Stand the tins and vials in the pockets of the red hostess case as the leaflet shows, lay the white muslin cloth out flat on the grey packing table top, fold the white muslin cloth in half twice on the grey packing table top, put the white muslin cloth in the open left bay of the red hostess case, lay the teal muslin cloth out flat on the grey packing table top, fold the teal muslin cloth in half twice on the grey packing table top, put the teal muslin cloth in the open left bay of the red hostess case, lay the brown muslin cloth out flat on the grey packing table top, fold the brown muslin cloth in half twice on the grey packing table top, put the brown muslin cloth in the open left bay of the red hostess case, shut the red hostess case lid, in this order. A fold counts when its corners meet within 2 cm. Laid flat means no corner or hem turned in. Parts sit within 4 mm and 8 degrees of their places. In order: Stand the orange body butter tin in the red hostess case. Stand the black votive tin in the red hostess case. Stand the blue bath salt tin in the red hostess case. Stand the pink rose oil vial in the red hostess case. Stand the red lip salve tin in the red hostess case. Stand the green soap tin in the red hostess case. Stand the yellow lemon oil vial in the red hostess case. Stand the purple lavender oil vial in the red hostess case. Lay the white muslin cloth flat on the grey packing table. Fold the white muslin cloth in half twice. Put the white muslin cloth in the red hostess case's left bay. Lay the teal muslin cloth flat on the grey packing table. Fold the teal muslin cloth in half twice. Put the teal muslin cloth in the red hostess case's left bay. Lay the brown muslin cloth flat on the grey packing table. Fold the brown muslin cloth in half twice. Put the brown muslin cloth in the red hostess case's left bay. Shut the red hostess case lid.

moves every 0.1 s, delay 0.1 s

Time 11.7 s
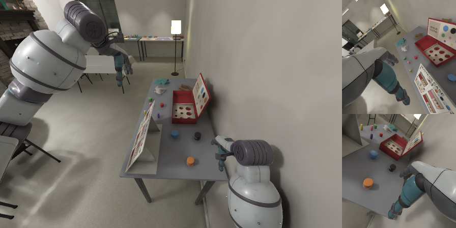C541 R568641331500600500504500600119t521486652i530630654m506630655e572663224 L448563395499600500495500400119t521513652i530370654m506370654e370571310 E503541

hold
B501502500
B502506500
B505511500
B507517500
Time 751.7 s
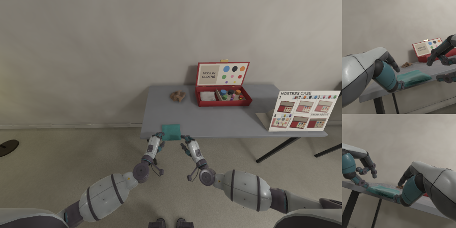C548 R525678348453552572500419558020t521530653i523586655m509555592e643625248 L494674350541560569503574433020t521470653i523414655m509445593e381638230 E500548

R493509509 L498515505508504499500
R496506507 L498511505506503499500
R499503504
L500502501
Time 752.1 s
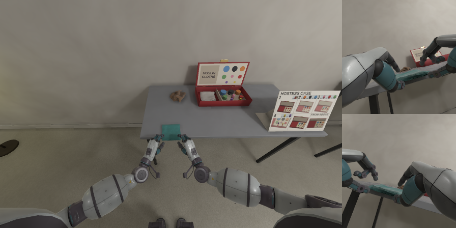C548 R521681352453549573500417556020t521530653i523586655m509555592e638629251 L493680352546551573500582443020t521470653i523414655m509445593e382639233 E500548

hold
hold
hold
hold
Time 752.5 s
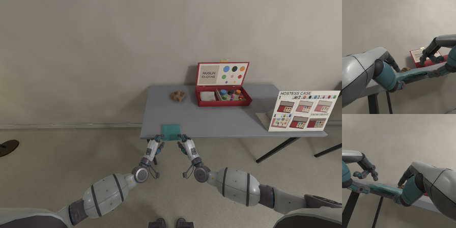C548 R521681353453550573500417556020t521530653i523586655m509555592e638629251 L493681352547550573500583444020t521470653i523414655m509445593e382639233 E500548

hold
L500499500
hold
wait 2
R500502500501500500500t500498500i499502499 L500502501501500500500t500504500i499496500
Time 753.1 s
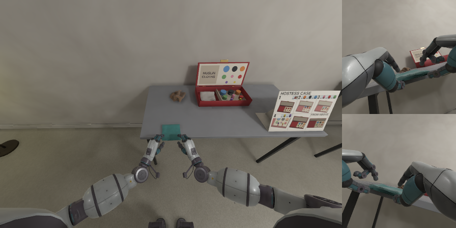C548 R521681353453550573500417556020t521530653i523586655m509555592e638629251 L493681352547550573500583444020t521470653i523414655m509445593e382639233 E500548

R499504501502500500500t500496500i499504499 L500504501502500500500
R499506502503500500500i499504500 L500506502503500500500
R499506504504499500500 L501507504503500500500
R499507507503500500500 L501507508503500500500
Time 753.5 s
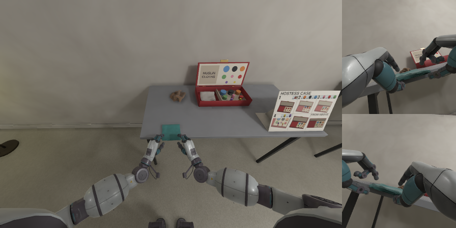C548 R521683353453548574500416554025t521527653i522590654m509555592e637630252 L493682353547548574500584446026t521474653i522410655m509445593e382639235 E500548

R500506511503500500500 L500505511503500500500
R500504511 L500504511502500500500
R500502510501500500500 L500502509
R500500508 L500500507501500500500
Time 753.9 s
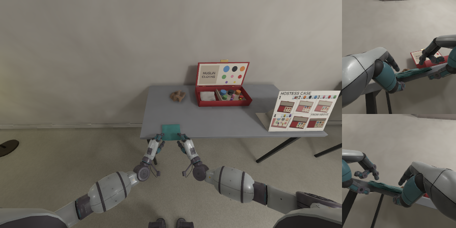C548 R521685357453544576500414550026t521526653i522591655m509555592e634631254 L493684357547545576500586449026t521474653i522410655m509445593e385640238 E500548

R500500505 L499500505
R500500502
hold
L501500500
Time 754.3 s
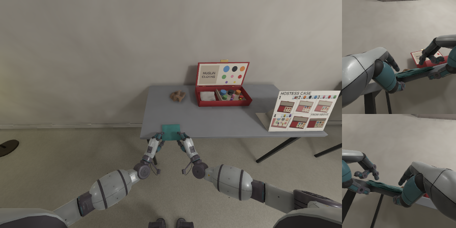C548 R521685359453544576500413550026t521526653i522591655m509555592e633632255 L493685359547544577500587450026t521474653i522410655m509445593e385641240 E500548

hold
L500500500
hold
Rt500504500i500495500 Lt500495500i500503500
R501498499t500506500i501494500 L499498499t500494500i500505500
R501497498i501494500 L499497498t500494500
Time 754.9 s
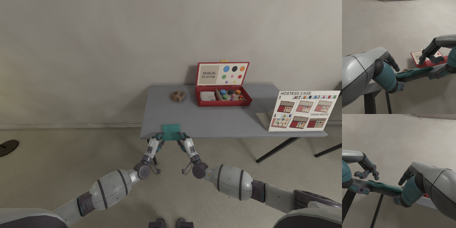C548 R521685359453544576500413550025t521527653i522590655m509555592e633632255 L493684359547544577500587450025t521473653i522410655m509445593e385641240 E500548

R501496498t500504500i501494500 L500496497t500495500i501505500
R500496498t500504500i500494500 L500496497t500496500i501505500
R500496498i501494500 L500496498t500496500i501505500
R500496498t500504500i501494500 L500496498t500496500i500505500
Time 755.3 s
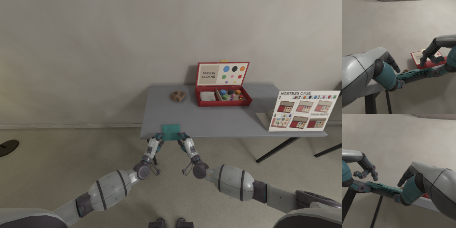C548 R521684359453544576500413550015t521533653i523582655m509555592e634631255 L493683358547544577500587450015t522466653i523417655m509445593e384640239 E500548

R500496498t500504500i501494500 L500496498t500496500i500504500
Rt500504500i500494500 Lt500496500i500505500
R500498498t500504500i501494500 L500498499t500495500i501505500
Rt500505500i501494500 L500498499t500495500i501505500
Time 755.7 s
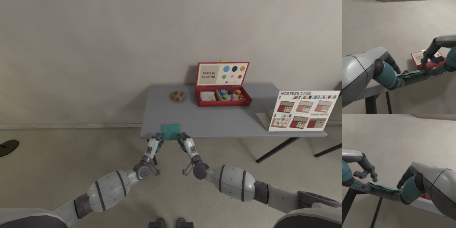C548 R521682358453544576500413550008t522537653i524575655m509555592e635631254 L493681358547544577500587450008t522462653i523422655m509445593e384640238 E500548

R500499499t500505500i501494500 L500498499t500495500i501505500
R500499499t500505500i501494500 L500499499t499495500i500505500
Rt500505500i501494499 L500500499t499495500i500505500
R500499499t500505500i501494499 L500500499t500495500i501505500
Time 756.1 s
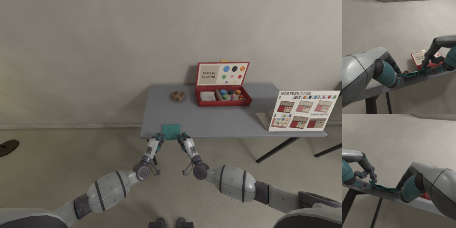C548 R521682357453544576500413550000t522543653i525568656m509555592e635630254 L493681357547544577500587450000t522456653i524429655m509445593e384640238 E500548

Rt499506499i500494498 L500499499t500495500i501505500
Rt500504499i500497499 Lt500494499i501506499
Rt500509497i501491497m500500499 Lt500492499i501508498
Rt501513496i502487496m500499496 Lt500494498i500505498
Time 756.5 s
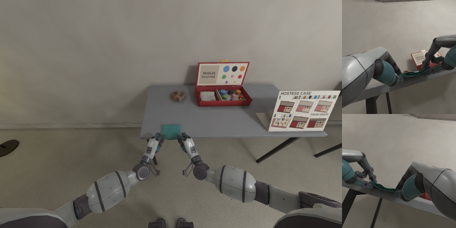C548 R521681357453544576500413550000t521544654i525567656m509555592e636630254 L493680357547544577500587450000t521454654i525431656m509445593e383639238 E500548

Rt501514496i502485495 Lt501489497i502510497m500500498
Rm500500496 Lt501485495i502515495m500501496
Rt501515495m500500496 Lt502484495i503517495
Rm500500496 Lm500500496
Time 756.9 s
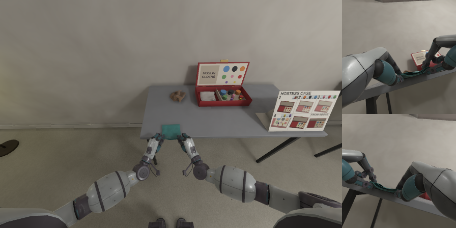C548 R521681357453544576500413550000t521544654i525566655m509554588e636630254 L493681357547544577500587450000t521453654i525431656m509446591e383639238 E500548

Rm500500496 Lm500500496
Rm500500496 Lm500500496
R500499500m500500496 L500499500m500500496
R500495500499500500500m500500497 L500495500499500500500m500500496
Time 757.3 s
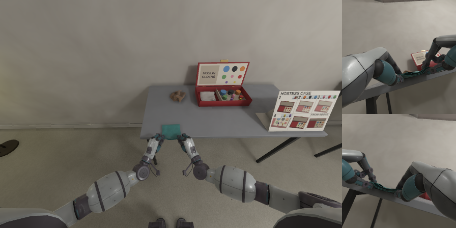C548 R521681357453544576500413550000t521545654i525566655m509554584e636630254 L493680357547544577500587450000t521453654i525432656m509446586e383639238 E500548

R500490502498500500500m500501497 L500490502498500500500m500500496
R501483505497500500500 L499484504496500500500m500500496
R501479507495500500500m500502499 L499480506494500500500m500499497
R500478510492500500500e510489505 L500479509491500500500
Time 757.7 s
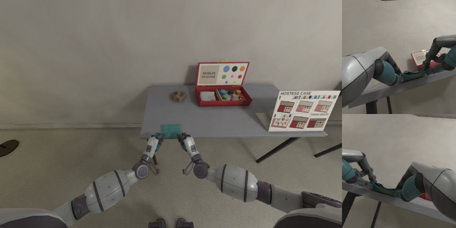C548 R521678358453546576500414552000t521545654i525566655m509555579e637629253 L493678357547545576500586448000t521453654i525432656m509446581e382639237 E500548

R500480511490500500500e510488507 L500481511490500500500m500498499
R501479513489500500500 L500479511490500500500m500499499
R500478512489500499500 L500477511490500500500
R500474511490501499500 L500473511490500501500
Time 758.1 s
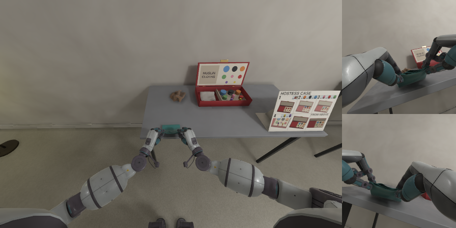C548 R521669362453556568500423563000t521545654i525566655m509556579e641624256 L493668362547556568500577436000t521453654i525432656m509444579e381638236 E500548

R501471511490501499500e510482516 L500471511490499501500
R500469510491501498500e510479521 L501470510490498501500
R501470509491502498500e510478522 L502470509491498502500
R502470508491502498500e509478522 L503469508491499502500
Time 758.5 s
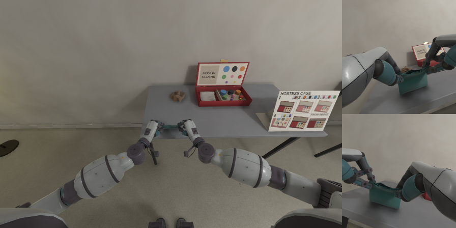C548 R521657367454566560500432574000t521545654i525566655m509556579e646617262 L493656366545566561501567426000t521453654i525433656m509444578e375631247 E500548

R502468508492501498500e508476522 L503468508491499502500
R503468507492501497500 L503468507491499502500
R503469506492502497500 L504469506492499502500
R502474504492501498500 L504474504493499502500e497484527
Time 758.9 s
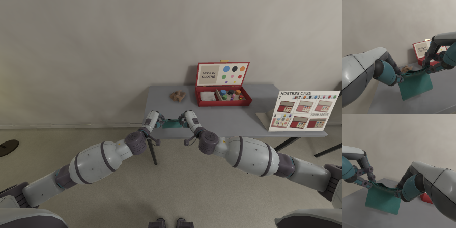C548 R522644370458574553500442581000t521545654i525566655m509556579e649607271 L494643369542574553501558418000t521453654i525433656m509444578e371622262 E500548

R502479504494501498500 L503479503495499502500
R502484503496501498500 L502484502496500502500
R501489501 L502489501497500501500
R501494500499500500500 L501494501
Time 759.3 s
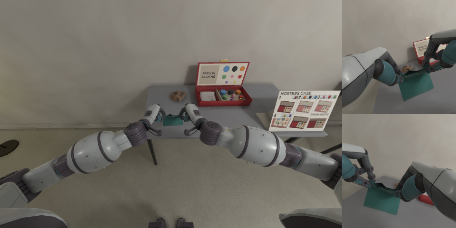C548 R523635371461579547500449586000t521545654i525566655m509556579e650601277 L495634370539579547500551414000t521453654i525433656m509444578e370617271 E500548

L500498501
hold
hold
hold
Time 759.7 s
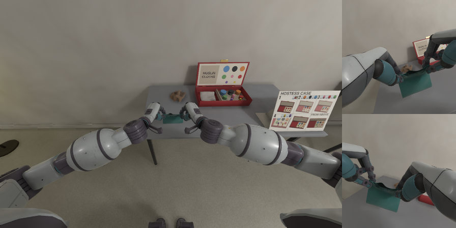C548 R523633371461580546500450587000t521545654i525566655m509556579e651600277 L495633371539580546500550413000t521453654i525433656m509444578e370616272 E500548

hold
hold
hold
hold
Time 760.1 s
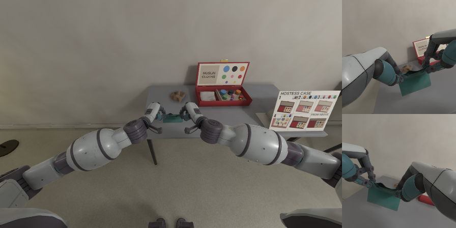C548 R523633371461580546500450586000t521545654i525566655m509556579e651600277 L495633371539580546500550413000t521453654i525433656m509444578e370616272 E500548

hold
hold
hold
hold
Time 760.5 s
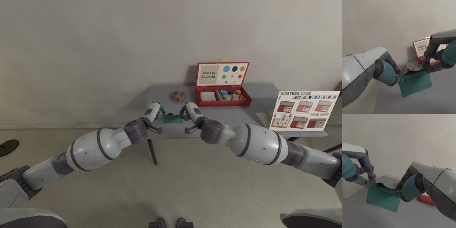C548 R523633371461580546500450586000t521545654i525566655m509556579e651600277 L495633371539580546500550413000t521453654i525433656m509444578e370616272 E500548

hold
hold
hold
hold
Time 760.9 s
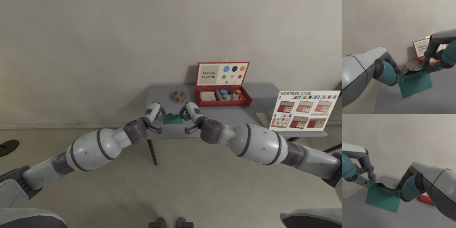C548 R523633371461580546500450586000t521545654i525566655m509556579e651600277 L495633371539580546500550413000t521453654i525433656m509444578e370616272 E500548

hold
hold
hold
hold
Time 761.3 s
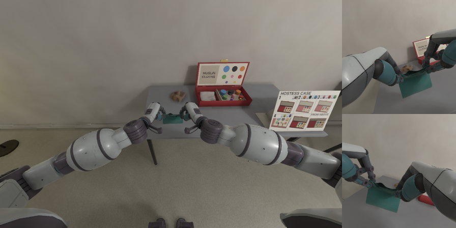C548 R523633371461580546500450586000t521545654i525566655m509556579e651600277 L495633371539580546500550413000t521453654i525433656m509444578e370616272 E500548

hold
hold
hold
hold
